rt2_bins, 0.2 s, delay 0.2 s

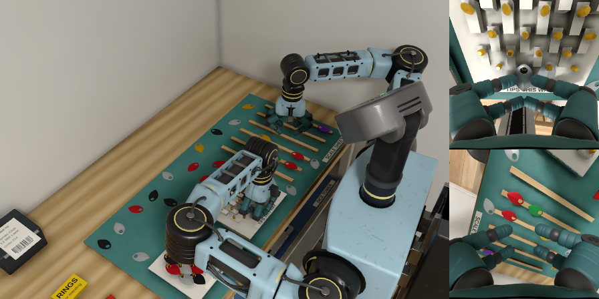R 371 -327 113, 1 1 -100, 92 39 2, 28, tips 19 -22 109, 19 22 110, -19 22 109, -19 -22 109. L 332 -78 32, -4 0 -100, -10 -100 0, 16, tips 19 16 109, 19 -17 109, -19 -6 108, -19 7 108. Base. Camera 6 647 1023, 37 -62 -69, -87 -50 -2

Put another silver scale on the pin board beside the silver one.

0 131 116 125 136 128 102 190 128 128 128 128 128 128 128 128 128 128 128 128 128 128 128 128 128 128 252 128 128 128 128 128 128 128 128 128 128 128 128 128 128 128
